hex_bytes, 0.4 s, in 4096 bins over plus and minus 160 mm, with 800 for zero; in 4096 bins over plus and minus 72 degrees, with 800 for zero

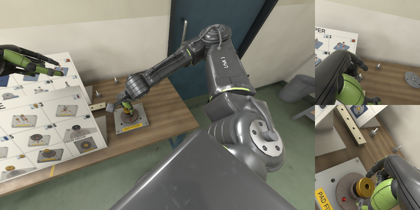R -152 426 317, 1 100 0, -76 1 65, 29, tips 14 17 124, 15 78 125, 6 44 65, -10 41 58, -22 41 52. L -325 185 303, 57 69 46, 63 0 -78, 40, tips 15 -9 124, 15 -85 125, 6 -43 74, -10 -40 66, -22 -39 59. Base. Head -39 51. Camera 1421, 0 78 63, 100 0 0

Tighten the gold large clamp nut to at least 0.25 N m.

7F87EC8018067FF465AFB80D8048008008008008007FF83F8017FB83C8057E683D7FE7FD80180080080095A800800800800800800800800800800800800800800800800800800800800
